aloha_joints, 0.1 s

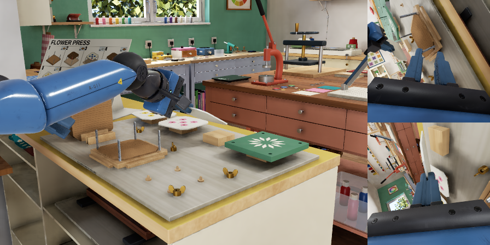R joints -15 5 93 3 -37 -87, 640 -61 967, 84 25 -49, -50 -3 -87, 2. L joints -5 -30 120 41 -45 17, 392 83 932, 65 -53 -55, -16 60 -78, 26. Torso joints 762. Base. Camera 78 -758 1163, 60 76 -25, 78 -63 -2
[-0.092, -0.527, 2.089, 0.709, -0.792, 0.305, 0.27, -0.258, 0.081, 1.630, 0.047, -0.650, -1.513, 0.02, 0.762, 0.000, 0.000, 0.000]

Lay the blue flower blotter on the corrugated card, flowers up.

[-0.095, -0.528, 2.155, 0.529, -0.847, 0.328, 0.27, -0.343, -0.046, 1.733, -0.120, -0.556, -1.347, 0.00, 0.762, 0.000, 0.000, 0.000]
